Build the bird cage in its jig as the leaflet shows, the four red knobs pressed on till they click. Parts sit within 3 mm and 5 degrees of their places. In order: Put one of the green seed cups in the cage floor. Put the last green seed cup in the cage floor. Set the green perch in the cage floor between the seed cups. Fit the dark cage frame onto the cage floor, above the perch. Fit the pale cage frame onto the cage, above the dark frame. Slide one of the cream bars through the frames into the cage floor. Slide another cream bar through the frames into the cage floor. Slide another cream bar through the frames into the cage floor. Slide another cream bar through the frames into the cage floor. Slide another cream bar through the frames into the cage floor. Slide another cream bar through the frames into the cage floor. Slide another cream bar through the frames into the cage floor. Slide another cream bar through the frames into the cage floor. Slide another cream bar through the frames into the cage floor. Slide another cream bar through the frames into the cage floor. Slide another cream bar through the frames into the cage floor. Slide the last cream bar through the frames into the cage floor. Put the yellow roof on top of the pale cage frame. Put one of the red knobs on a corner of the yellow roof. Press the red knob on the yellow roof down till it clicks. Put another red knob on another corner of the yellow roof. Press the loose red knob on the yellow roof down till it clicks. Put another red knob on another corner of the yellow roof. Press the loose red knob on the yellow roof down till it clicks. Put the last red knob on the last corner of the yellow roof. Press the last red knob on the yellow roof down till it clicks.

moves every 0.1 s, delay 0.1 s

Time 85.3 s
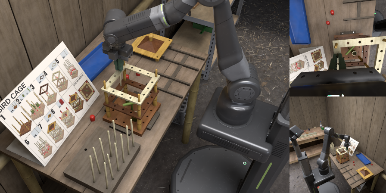C548 R476729490501600502589500454005e550619465

hold
hold
R501500500500500500519
hold
hold
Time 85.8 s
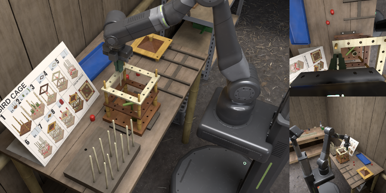C548 R475730490501600502589500454005e549620465

hold
hold
hold
R501498500
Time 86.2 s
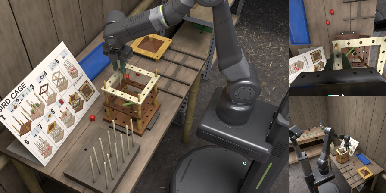C548 R475730490501600502589500454024e549620465

R501494500
R501488499
R503481495
R504478489
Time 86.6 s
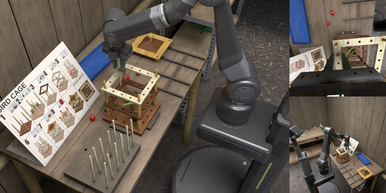C548 R476726489501600502589500454024e550619465

R507484477
R509492464499500500500
R511496454
R513497450
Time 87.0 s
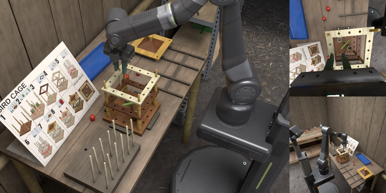C548 R478721477501600502589500454024e556617462

R513497448
R513498447499500500500
R513498447
R513498448
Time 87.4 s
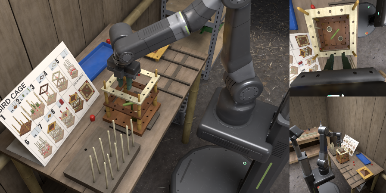C548 R484720454501600502589500454024e563615455

R513498448498500501500
R512499450
R511502457
R508507466
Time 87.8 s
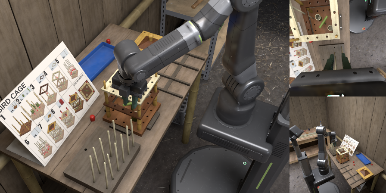C548 R489719432500600501589500454024e567614450

R505515479
R503521491
R501520498
R501514500
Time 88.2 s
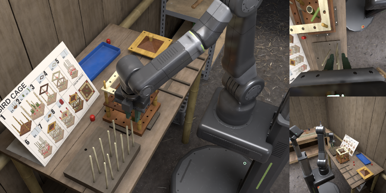C548 R491727424500600500589500454024e565615445

R501507500
hold
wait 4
R500499502
hold
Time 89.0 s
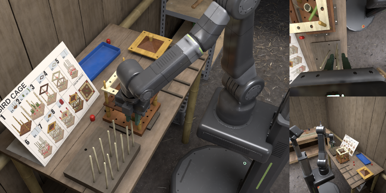C548 R491730423500600500589500454024e563616444

hold
hold
R501500501500500500475
hold
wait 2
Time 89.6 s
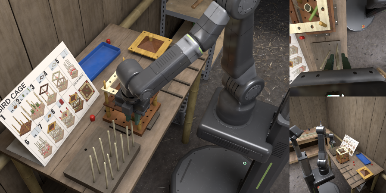C548 R491730424500600500589500454014e563616444

hold
hold
R501496501
R501491501
R501484501
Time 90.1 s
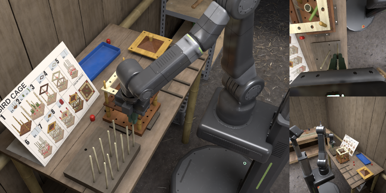C548 R491729424500600500589500454005e563616444

R500476500
R501468501
R501460501
R501453502
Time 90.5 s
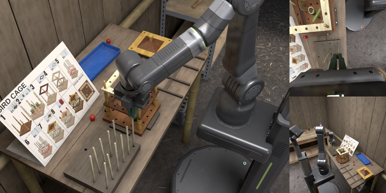C548 R491719424500600500589500454005e568614447

R500449503
R498448507
R496449514
R493455524
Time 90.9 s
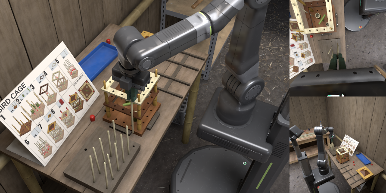C548 R490697425500600500589500454005e575612451

R489462534
R486471542499500500500
R485481547
R484490550
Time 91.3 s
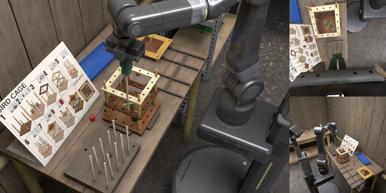C548 R486680439500600499589499454005e577611455

R483495551
R483497551
R483498551500500500500
R484498548
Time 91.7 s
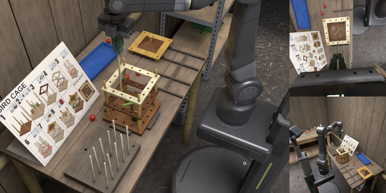C548 R478677461500600498589499454005e571612458

R487498542
R491499532
R494499520
R497499510
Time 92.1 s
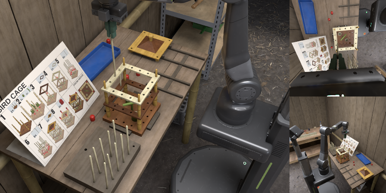C548 R472677479501600498589498454005e563614462

R500499504
hold
hold
hold
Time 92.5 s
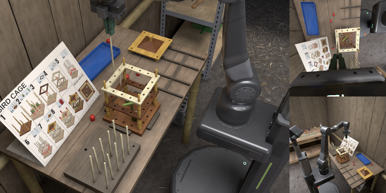C548 R471676482500600498589499454005e561615463

hold
hold
R502500499
hold
hold
R501499500
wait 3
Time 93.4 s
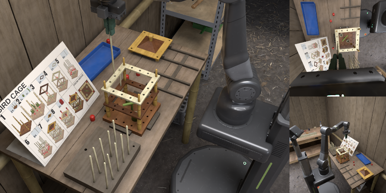C548 R471676481500600498589499454005e561615463

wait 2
R502502502
R503505504499500501500
R503507504
R503509502
R502508501
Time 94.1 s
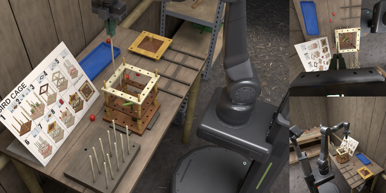C548 R471679482500600497589499454005e562615463

R501507500
R501509500
R501513500
R501521500
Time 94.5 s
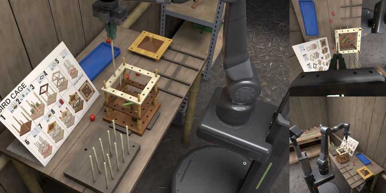C548 R472683483500600497589499454005e562615463

R502528500
R502532500
R501531500
R501527500
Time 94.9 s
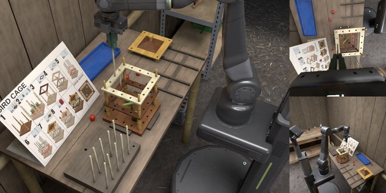C548 R472694483500600497589499454005e560615463

R501522500
R501519500
R501519500
R502525500
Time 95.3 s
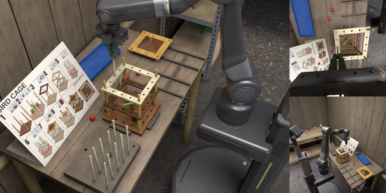C548 R472705483500600497589499454005e557616463

R501531500
R501533500
R501530499
R501524499
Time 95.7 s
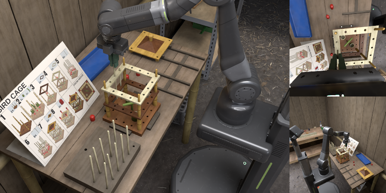C548 R472716483500600497589499454005e552618464

R502518500
R502512500
R501509500
R501507500
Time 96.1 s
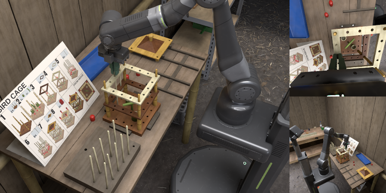C548 R472727482500600497589499454005e549620464

R501505500
R501502500
hold
hold
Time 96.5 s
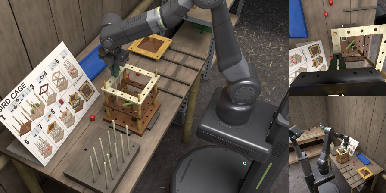C548 R472730482499600497589499454005e547620464

R502500500500500500519
hold
hold
hold
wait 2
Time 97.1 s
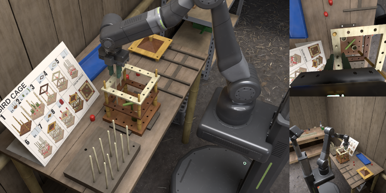C548 R472730482500600497589499454024e547620464

R501496500
R501491500
R501483499
R501474496
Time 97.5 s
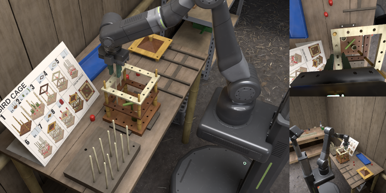C548 R472728482500600497589499454024e548620464

R502472488
R502476478
R502485466
R503495457501500500500
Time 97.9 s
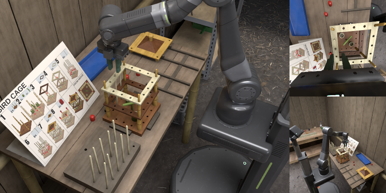C548 R472718477500600497589499454024e554618462

R504501451
R503502449
R503503449
R503503449500500500500
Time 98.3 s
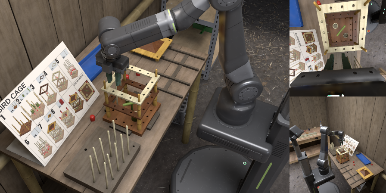C548 R473717456500600499589500454024e556617455

R503503449
R503503450
R503504456500500500500
R503507464
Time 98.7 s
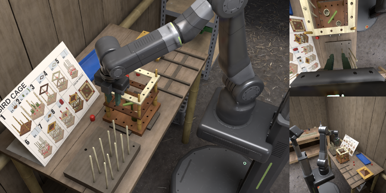C548 R474718434500600500589500454024e556618447

R502514475
R501521488
R501521496
R501516499
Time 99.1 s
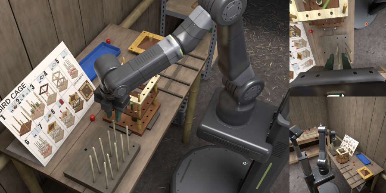C548 R475725422500600500589500454024e553620442

R501509500
R501503501
hold
hold
